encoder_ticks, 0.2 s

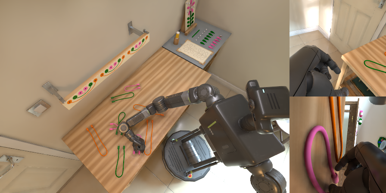R joints 42 24 -35 54 98 -97 -162, 473 -128 11, 26 71 -65, -92 39 5, 16, tips 12 25 124, 15 68 125, 6 44 74, -10 40 66, -21 39 59. L joints 34 64 -38 122 55 -46 78, 462 180 205, 12 -70 -71, -98 -18 0, 17, tips 15 -24 124, 15 -69 125, 6 -43 74, -10 -40 66, -22 -39 59. Torso joints 333. Base. Camera 461 24 1100, -15 -45 -88, -94 35 -2
2525,2317,1645,2663,3167,943,204,16,12,25,124,15,68,125,6,44,74,-10,40,66,-21,39,59,2430,2771,1612,3441,2670,1528,2930,17,15,-24,124,15,-69,125,6,-43,74,-10,-40,66,-22,-39,59,333,0,0,2048

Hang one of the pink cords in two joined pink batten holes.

2526,2316,1645,2666,3166,941,210,16,16,25,124,15,68,125,6,44,74,-10,40,66,-21,39,59,2430,2771,1612,3441,2670,1528,2930,17,15,-24,124,15,-69,125,6,-43,75,-10,-40,67,-21,-40,59,333,0,0,2048
